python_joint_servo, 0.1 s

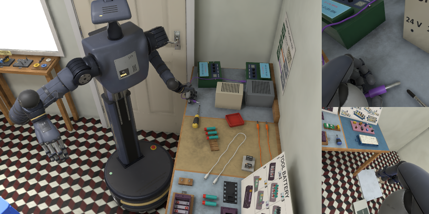R joints -15 70 56 120 81 -98 13, 379 -472 427, 0 0 -100, 100 0 0, 96, tips 15 -12 123, 21 106 124, 4 106 125, -13 107 122, -28 104 102. L joints -54 14 3 126 -31 -74 140, 162 405 6, 41 11 -91, 38 -93 6, 11, tips 17 -28 106, 17 -66 108, 6 -43 74, -10 -40 66, -21 -39 60. Torso joints 803. Base. Camera 1248 -531 1311, -62 39 -68, 59 81 -7
right.servo_j([-0.270, 1.224, 0.983, 2.099, 1.409, -1.707, 0.235])
right.gripper.move(0.096)
right.move_thumb(0.015, -0.012, 0.123)
right.move_index(0.021, 0.106, 0.124)
right.move_middle(0.004, 0.106, 0.125)
right.move_ring(-0.013, 0.107, 0.122)
right.move_little(-0.028, 0.104, 0.102)
left.servo_j([-0.946, 0.243, 0.057, 2.196, -0.547, -1.295, 2.446])
left.gripper.move(0.011)
left.move_thumb(0.017, -0.028, 0.106)
left.move_index(0.017, -0.066, 0.108)
left.move_middle(0.006, -0.043, 0.074)
left.move_ring(-0.010, -0.040, 0.066)
left.move_little(-0.021, -0.039, 0.060)
torso.move(0.803)
base.move(0.000, 0.000, 0.000)

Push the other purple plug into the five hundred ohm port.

right.servo_j([-0.271, 1.225, 0.982, 2.101, 1.409, -1.707, 0.237])
left.servo_j([-0.932, 0.241, 0.056, 2.157, -0.548, -1.270, 2.459])
left.move_index(0.017, -0.065, 0.107)
